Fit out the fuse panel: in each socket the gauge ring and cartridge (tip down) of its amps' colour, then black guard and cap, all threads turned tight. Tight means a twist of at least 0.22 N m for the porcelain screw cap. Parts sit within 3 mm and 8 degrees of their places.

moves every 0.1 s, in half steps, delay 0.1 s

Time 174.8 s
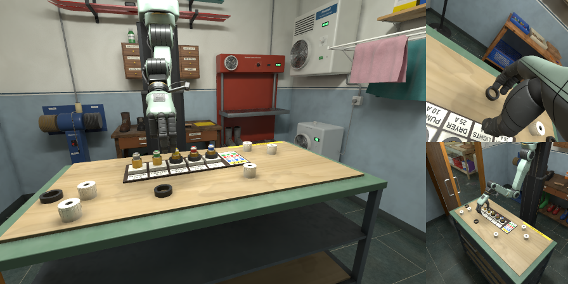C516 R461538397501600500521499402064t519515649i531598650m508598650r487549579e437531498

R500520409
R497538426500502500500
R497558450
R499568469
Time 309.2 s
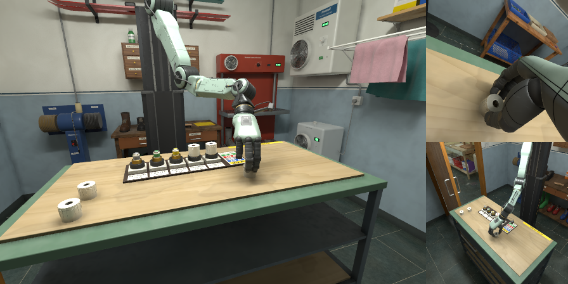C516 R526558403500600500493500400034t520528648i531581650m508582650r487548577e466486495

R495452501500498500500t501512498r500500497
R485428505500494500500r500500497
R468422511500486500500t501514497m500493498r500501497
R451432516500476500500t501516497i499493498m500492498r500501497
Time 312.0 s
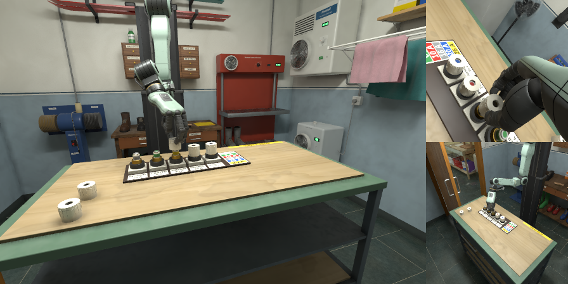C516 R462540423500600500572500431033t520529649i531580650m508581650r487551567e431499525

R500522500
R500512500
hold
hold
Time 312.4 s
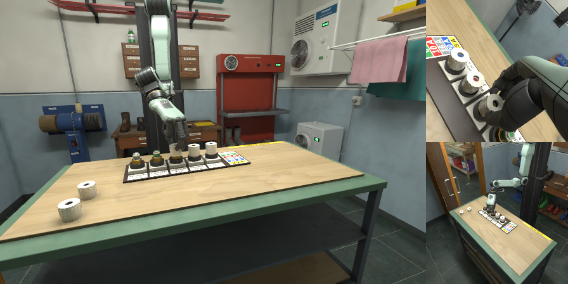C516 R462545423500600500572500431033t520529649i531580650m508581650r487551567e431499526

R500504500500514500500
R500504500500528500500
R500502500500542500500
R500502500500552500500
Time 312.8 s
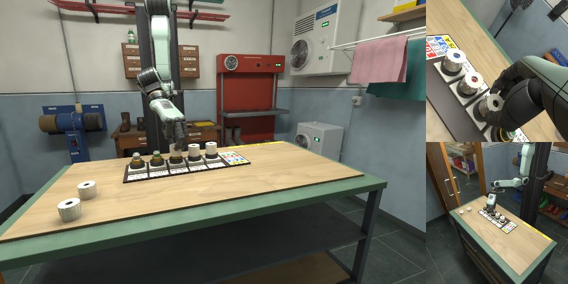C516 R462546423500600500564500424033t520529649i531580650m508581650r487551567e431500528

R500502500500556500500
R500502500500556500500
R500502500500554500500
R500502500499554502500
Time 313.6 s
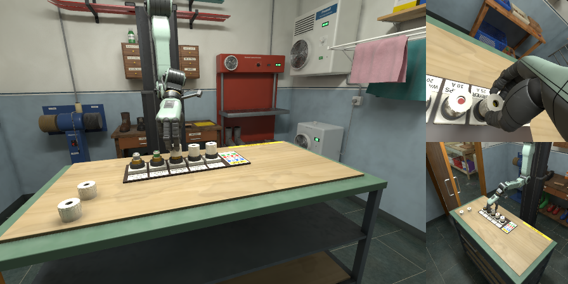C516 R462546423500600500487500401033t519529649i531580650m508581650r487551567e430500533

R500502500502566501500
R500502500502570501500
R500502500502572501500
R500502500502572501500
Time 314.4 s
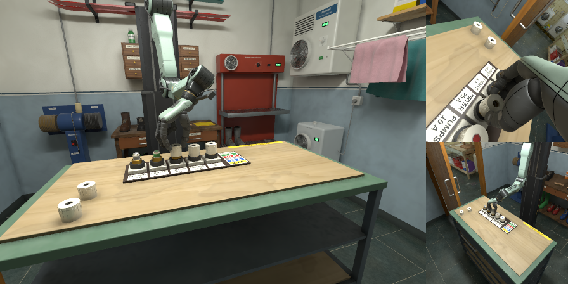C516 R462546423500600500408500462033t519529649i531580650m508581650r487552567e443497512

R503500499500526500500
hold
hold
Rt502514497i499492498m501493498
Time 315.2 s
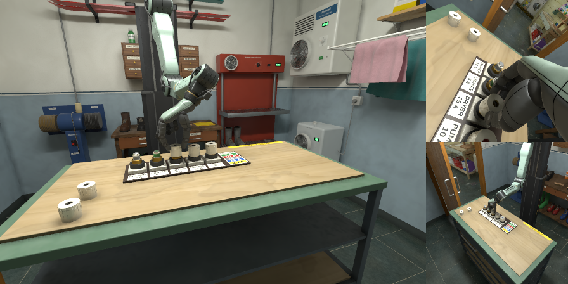C516 R462546423500600500402500481035t519528649i531581650m508582650r487552567e447495506

R503502499500484500500i500501500
R502500501500462500500t500498500i500503500m500503500
R500500500500440500500t500494500i500507500m501507500r500499503
R500500500498430499500t500496500m501507499r500497507
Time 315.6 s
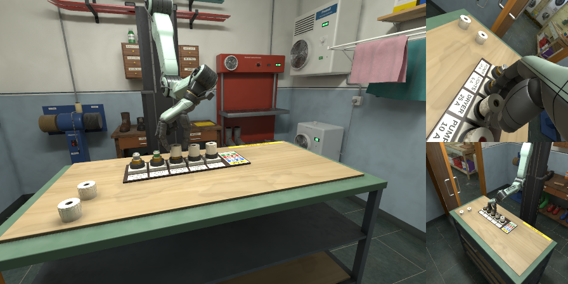C516 R462546423500600501406500465038t519527649i531583650m507585650r487552567e444496510

R499500502498428499500m501504499r500497508
R497498501498428499500t501500500m500500499r500498507
R498500499498430499500m500498500r500500505
R500500500498432499500r500500504
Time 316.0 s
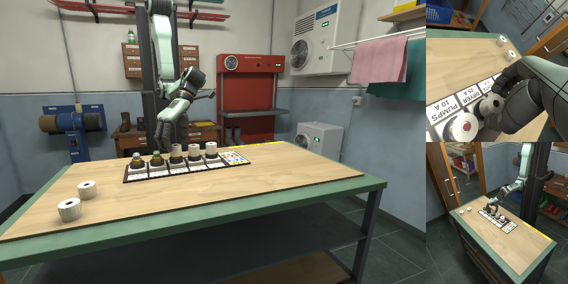C516 R462546423500600501438501421048t519523649i531589650m508590649r487548576e436499523

R500500500498436499500
R498498499498440499500
R498500499498444499500
R500500500498446499500
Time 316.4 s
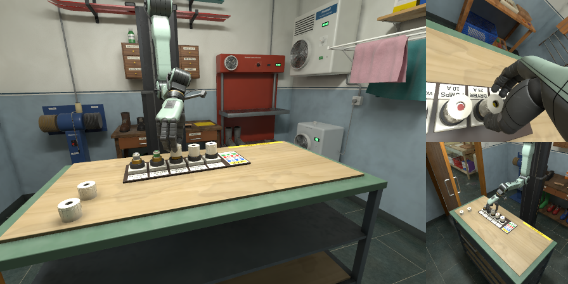C516 R462546423500600500483500401047t520523649i531589650m508589650r487548580e431500532

R500500500500446500500
R498498499500446500500
R498500499501448498500
R500500500501446498500
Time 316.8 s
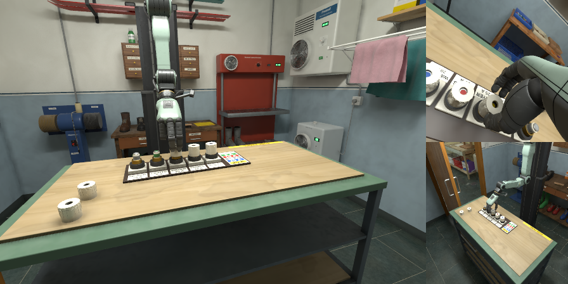C516 R462546423499600500525500403047t520523649i531589650m508589650r487548580e430500534

R500500500500444500500
R498500499500442500500
R498500499500438500500
R498500499500434500500
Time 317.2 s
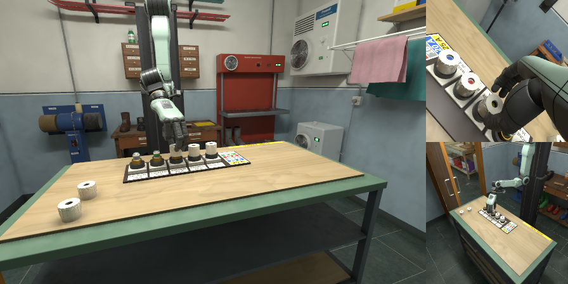C516 R462545423500600500563500423047t520523649i531589650m508589650r487548580e431500528

R500500500500432500500
R500500500502430501500
R500500500502428501500
R498500499503436499500
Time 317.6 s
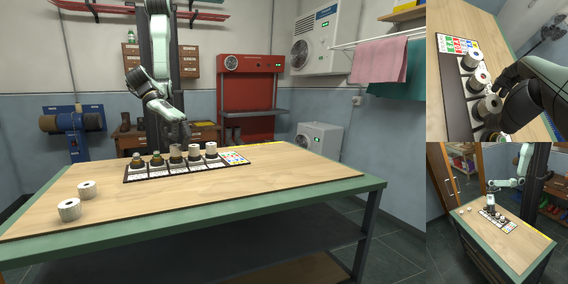C516 R462545423500600499594500465047t520523649i531589650m508589650r487548580e431498514

R498500499503450499500
R499500502502470501500
R501500503502488501500
hold
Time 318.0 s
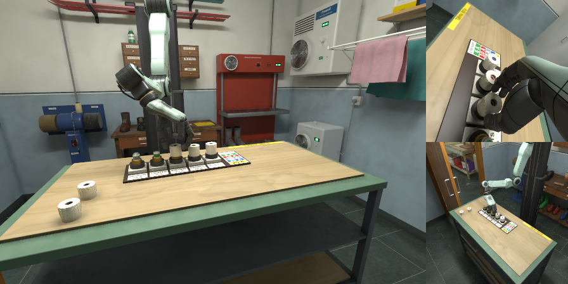C516 R462545422500600500600500502047t520523649i531589650m508589650r487548580e431495503

hold
Ri500499500
R498500499500502500500t500504500i500496500m500497500
R498500499500504500500t500505500i500495500m500495500
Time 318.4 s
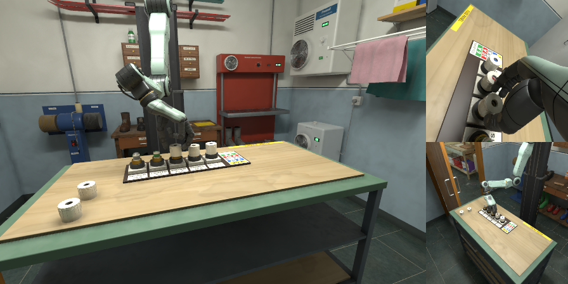C516 R462545423500600500600500503047t520523649i531589650m508589650r487548580e431495502

R500500500500504500500t500505500i500495500
R502500501499504502500t500505500i500495500m500495500
R500500500500504500500t500499500i500495500m500496500
R500500500500506500500t500499500i499500500m500495500
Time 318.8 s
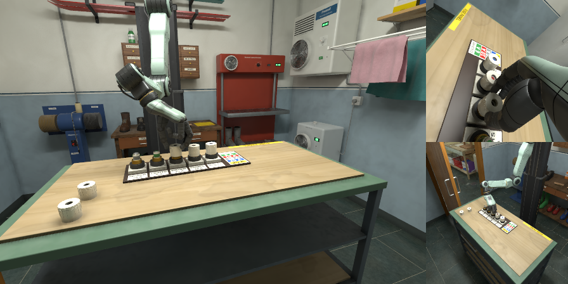C516 R462545423500600500600500501037t520527649i531584650m508583650r487548580e431495503

R500500500500512500500t500505499i499498499m500499499
R500500500500522500500t501514497i499494498m500497498r500500497
R499500502500544500500t502517496i500493498m500496498r500500496
R499500502500562500500t502515497m500495499
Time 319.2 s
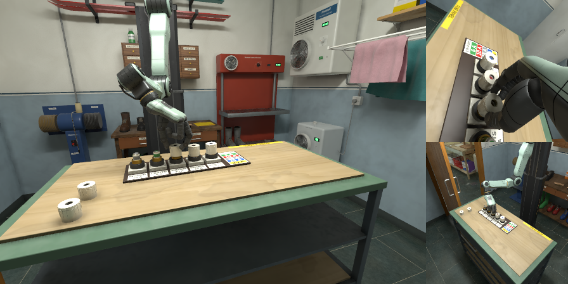C516 R462546423500600500600500490035t519527649i530582650m508582649r487548579e431496506

R502500501500568500500i499493499r500500497
R502500501499570502500t503516497i498491498m499494498r500500497
R502500501497570501500t504518496m499493498r500500497
R502500501498568499500t504519496i499490498r500501497
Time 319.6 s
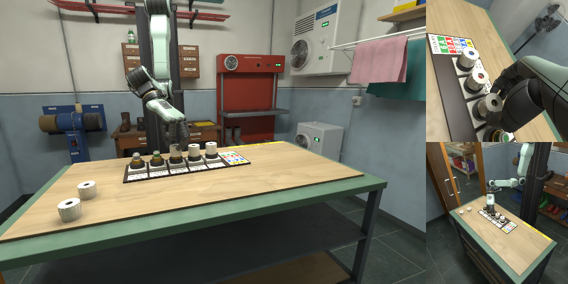C516 R461546423500600501583501444034t518529648i531582650m508581649r487548574e431499520

R502500501498562499500r500501497
R502500501499558502500r500501497
R503500499499556502500
R503500499499556502500r500501498
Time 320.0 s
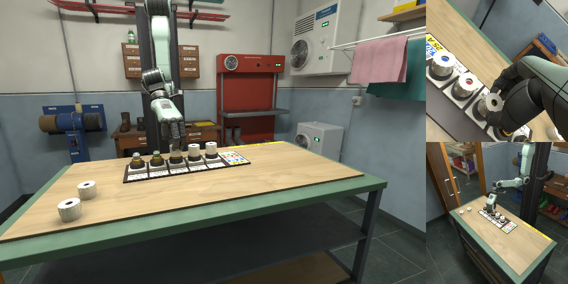C516 R461546423500600501547500412033t518529648i531582650m507581649r487549570e431500531

R503500499500554500500
R503500499500554500500
R503500499499554502500t504520495r500502499
R503500499499554502500
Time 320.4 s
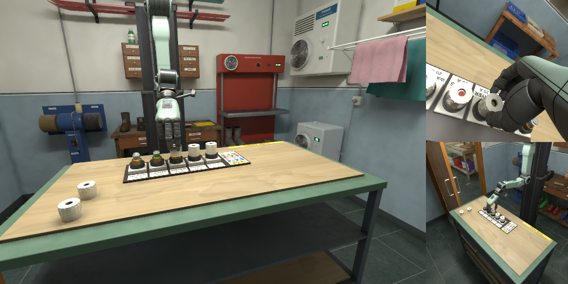C516 R461546423501600501506500400033t518529649i531581650m507581649r487550568e430500534

R503500499500558500500
R501500498500562500500
R501502498502564501500
R502500497502568501500
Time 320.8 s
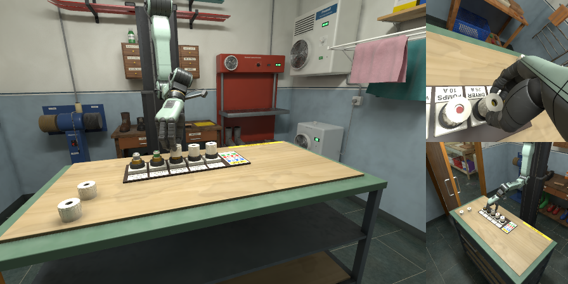C516 R461546423501600500463500407033t518529648i531582650m507581649r487552568e432500530

R502500497502570501500
R502502497502570501500t505519495i498491497
R501500498502572501500
R501500498502570501500
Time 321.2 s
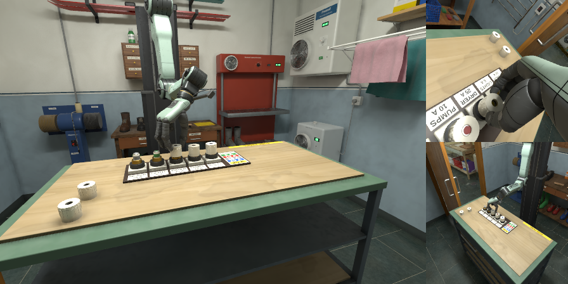C516 R461546423501600499421500438033t518529648i531581650m507581649r487552568e439498519

R501500498502560501500
R499500497502546501500
R499500497502526501500
hold
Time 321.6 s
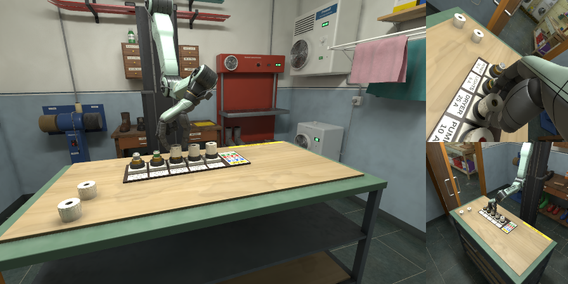C516 R462546423501600499402500479033t519529648i531581649m507581649r487552568e446496508

hold
R500500500500500500500
hold
hold
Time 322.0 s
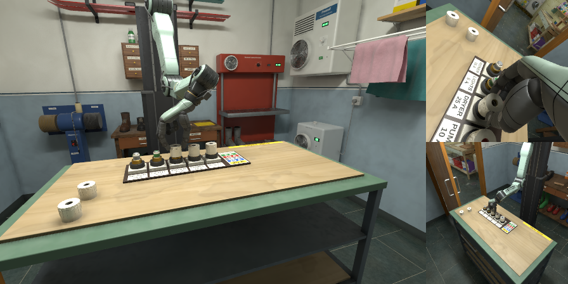C516 R462546423500600499402500483033t519529648i531582649m507581649r487552568e446495507

hold
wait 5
R499500497502498501500t502510498i499495499m500497499
R499500497502496501500t500499500i500499500m500499500
R499500497502496501500i500501500m500501500
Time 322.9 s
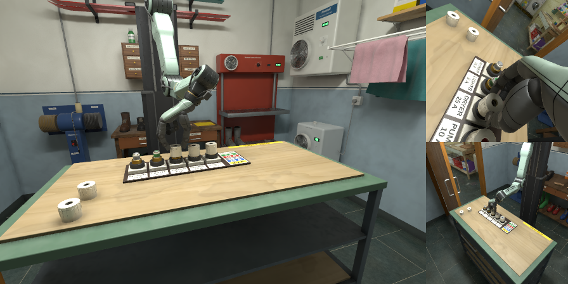C516 R462546423500600499402500482034t519528648i531582649m507581649r487552568e446495507

R499500497500496500500i500501500
R501500498500492500500t501500500i500501500m500502500
R501500498500484500500i500502500
R500500500500462500500t501497500i500505500m500505500
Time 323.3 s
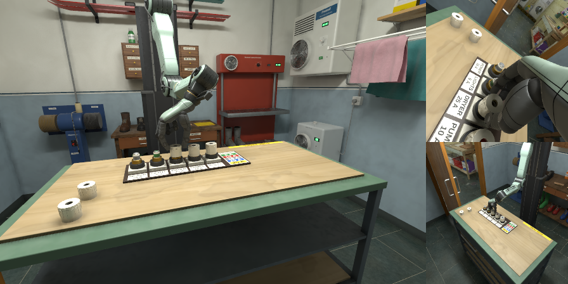C516 R462546423500600500403500476038t519526648i531583650m507583649r487552568e446495507

R499500502500440500500t500496500i500504500
R499500502500430500500i500502500m500503500
R499500502500428500500t500499500i500501500m500502500r500498505
R499500502500428500500i500501500m501502500r500497508
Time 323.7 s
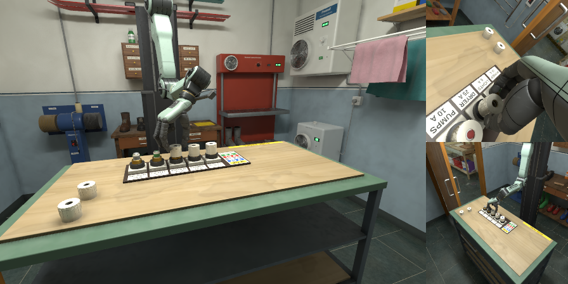C516 R462546423500600501423500436046t519522649i531587650m507587649r487552568e440498517

R500502500498428499500r500497508
R500500500498432499500t500501500i500501500r500499506
R500500500498436499500r500499504
R500500500499440497500
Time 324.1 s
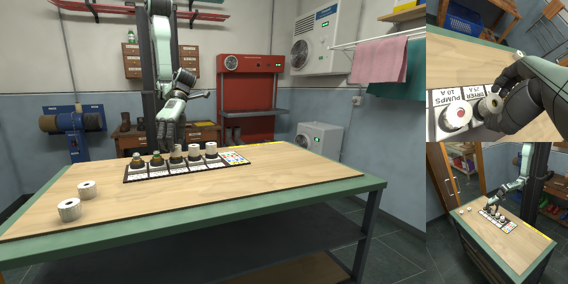C516 R462546423499600500466500406046t519523648i531588650m508589650r487549577e432500529

R499500502499444497500r500500502
R499500502500446500500
R500500500500446500500
R499500497498446499500
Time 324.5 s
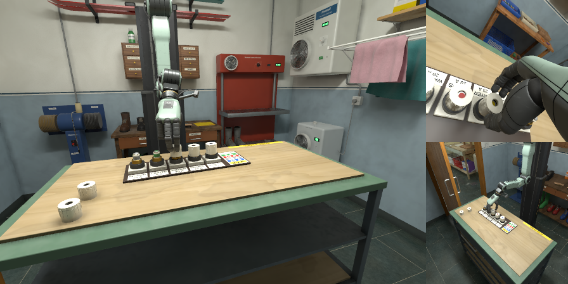C516 R462546423499600500509501400046t519523648i531589650m508589650r487549580e430500534

R498500499498446499500
R500500500500446500500
R500500500500446500500
R500502500501442498500
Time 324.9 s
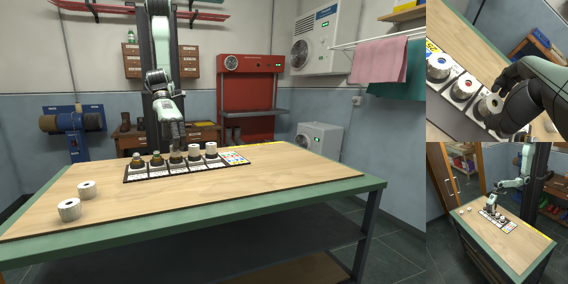C516 R462546423500600500549500413046t519523648i531589650m508589650r487549580e431500532

R498500499503438499500
R498500499502434501500
R500500500500430500500
R500500500500430500500
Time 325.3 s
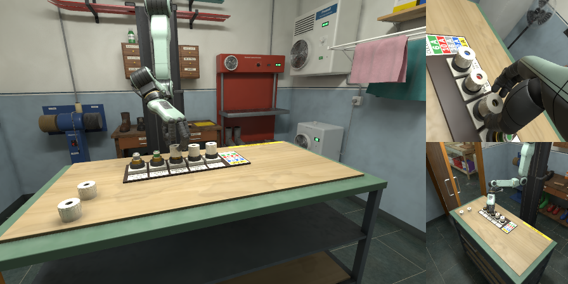C516 R462546423500600500585500447046t519523648i531589650m508589650r487549580e431499522

R500500500502430501500
R500500500502436501500
R498500499502450501500
R498500499502468501500
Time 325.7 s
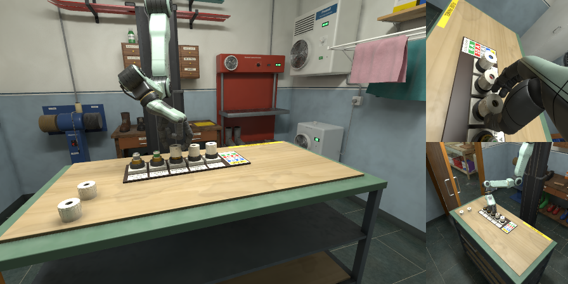C516 R462546423500600499600500494046t519523648i531589650m508589650r487549580e431496507

R500500500
R501500503
hold
hold
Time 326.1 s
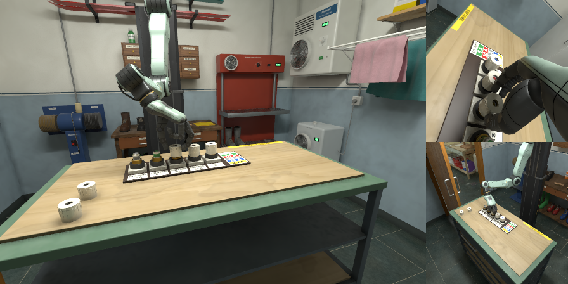C516 R462546423500600500600500504046t519523648i531589650m508589650r487549580e431495503

Rt500504500i500497500m500497500
R500500500500502500500t500505500i500496500m500496500
R500500500500504500500i500496500m500496500
R500500500500506500500t500504500i500496500m500496500
Rt500504500i500496500m500496500
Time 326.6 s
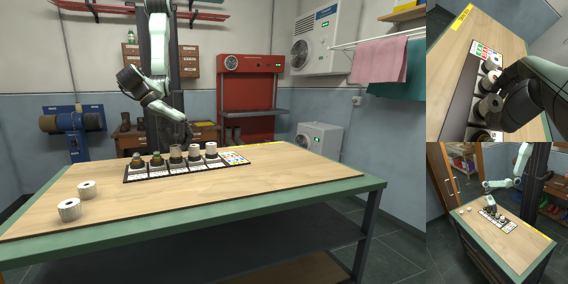C516 R462546423500600500600500502038t519527648i531585650m508585650r487549580e431495503

R500500500500504500500t500499500i500496500m500495500
R500500500500510500500t501503500i500499500m500499500
R500500500500518500500t501511498i499496499m500496498r500500497
R498500499500534500500t502519495i499493498m499493497r500500496
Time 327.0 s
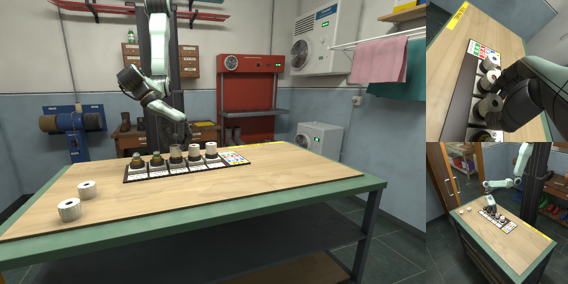C516 R462546423500600500600500497036t519527649i531582650m508583650r487549580e431496505

R498500499500556500500t502519495
R500500500500568500500t502519495i499491498m500491497r500500497
R502500501500570500500t501518496i498490498r500500497
R502500501497568501500r500500497
